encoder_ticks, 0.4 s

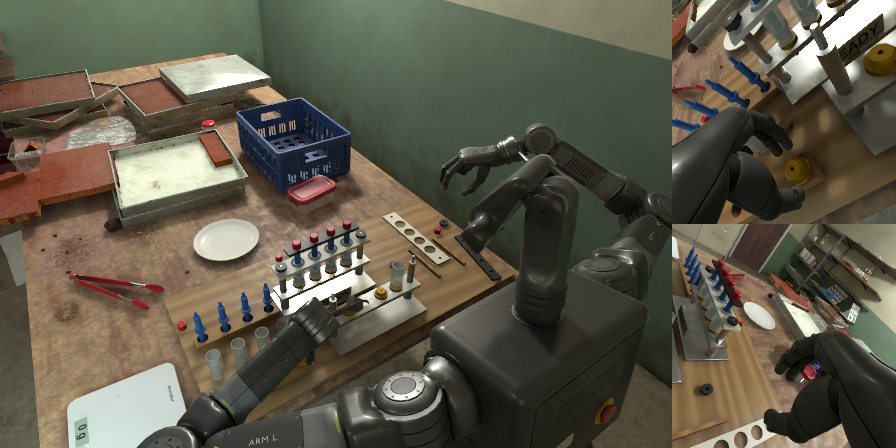R joints 77 78 -42 109 111 -59 -20, 501 -292 271, 23 25 -94, 63 70 34, 40, tips 14 20 124, 24 75 126, 6 75 125, -10 40 66, -21 39 59. L joints 76 69 -71 142 48 -83 73, 399 224 75, -7 0 -100, -100 0 7, 43, tips 15 -18 124, 24 -76 126, 7 -76 126, -10 -41 66, -21 -39 60. Torso joints 151. Base. Camera -122 467 886, 66 -42 -62, -53 -85 1
2923,2941,1572,3290,3312,1376,1820,40,14,20,124,24,75,126,6,75,125,-10,40,66,-21,39,59,2913,2829,1235,3669,2598,1101,2874,43,15,-18,124,24,-76,126,7,-76,126,-10,-41,66,-21,-39,60,151,0,0,2048

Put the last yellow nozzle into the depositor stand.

2923,2941,1572,3289,3312,1376,1820,40,15,19,124,24,74,126,6,75,125,-10,40,66,-21,39,59,2881,2826,1217,3661,2552,1122,2881,32,15,-23,124,24,-69,126,7,-70,126,-10,-41,66,-22,-39,59,151,0,0,2048
